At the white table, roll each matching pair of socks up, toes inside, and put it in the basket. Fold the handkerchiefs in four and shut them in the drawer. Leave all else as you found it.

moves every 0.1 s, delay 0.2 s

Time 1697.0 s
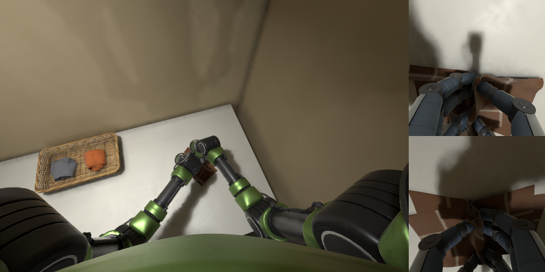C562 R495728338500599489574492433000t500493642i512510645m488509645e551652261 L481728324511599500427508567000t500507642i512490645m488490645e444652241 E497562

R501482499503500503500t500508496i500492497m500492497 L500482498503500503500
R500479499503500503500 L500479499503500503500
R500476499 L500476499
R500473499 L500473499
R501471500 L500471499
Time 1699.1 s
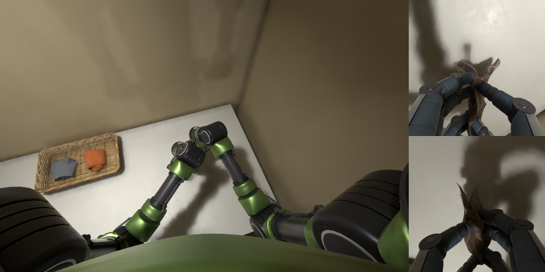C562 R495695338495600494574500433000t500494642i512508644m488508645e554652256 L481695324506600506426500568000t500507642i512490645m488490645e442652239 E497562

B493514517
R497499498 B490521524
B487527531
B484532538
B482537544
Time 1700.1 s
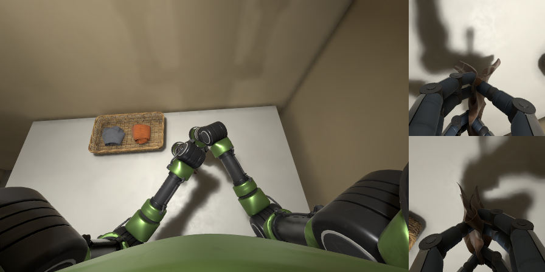C562 R494695338495600494574500433000t500494642i512508644m488508645e556652255 L481695324506600505426500568000t500507642i512490645m488490645e445652241 E497562

B469559571
B468561573
B466563575
B466563576
B466563577
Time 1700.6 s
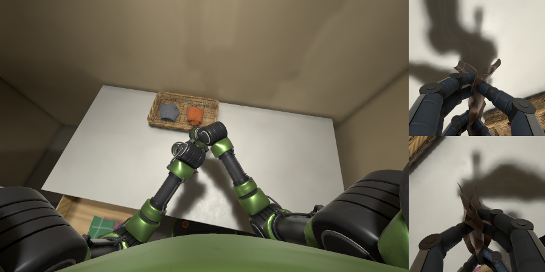C562 R495695338495600494574500433000t500494642i512508644m488508645e558652255 L481695324506600505426501568000t500507642i512490645m488490645e446652242 E497562

B466563577
B467562575
B468561573
B469559571
B470556567
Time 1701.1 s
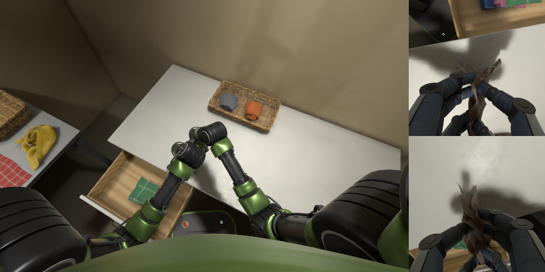C562 R495695338495600494574500433000t500494642i512508644m488508645e559652256 L482695324506600506426501568000t500507642i512490645m488490645e447652242 E497562

B472553563
B474549559
L502499499 B477545555
B480541549
B483536543
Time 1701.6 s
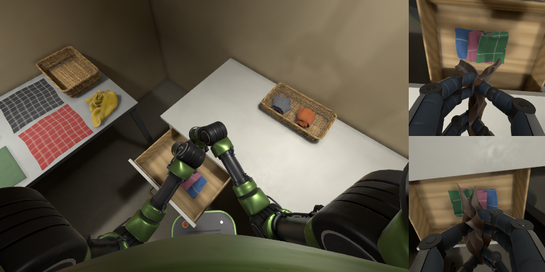C562 R495695338495600494574500433000t500494642i512508644m488508645e558652256 L482695324506600506426501568000t500507642i512490645m488490645e446652242 E497562

B485530536
B488525529
B491520522
B494513516
B497507509
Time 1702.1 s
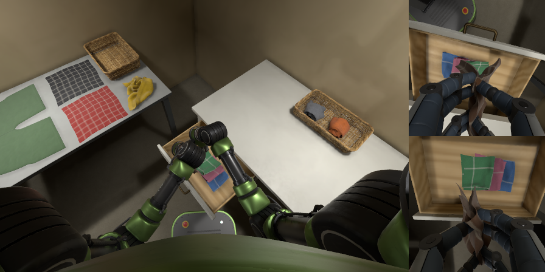C562 R495695339495600494574500433000t500494642i512508644m488508645e556652257 L482695325506600506426501568000t500507642i512490645m488490645e445652241 E497562

hold
hold
hold
hold
hold
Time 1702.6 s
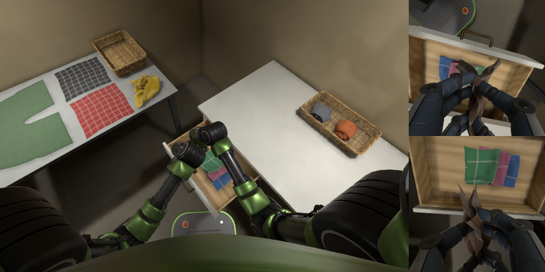C562 R495695338495600494574500433000t500494642i512508644m488508645e553652256 L481695325506600506426500568000t500507642i512490645m488490645e442652239 E497562

hold
hold
hold
hold
hold
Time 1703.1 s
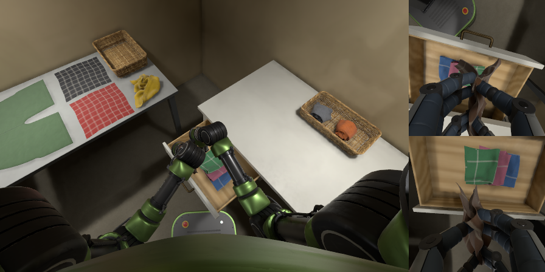C562 R495695338495600494574500433000t500494642i512508644m488508645e554652256 L482695324506600506426500568000t500507642i512490645m488490645e443652239 E497562

L500499500
R500499502 L500500502
R500500507502501501500 L500500507502501501500
R500500514503502503500 L500500514503502503500
R501501521504503504500 L500501522504503504500
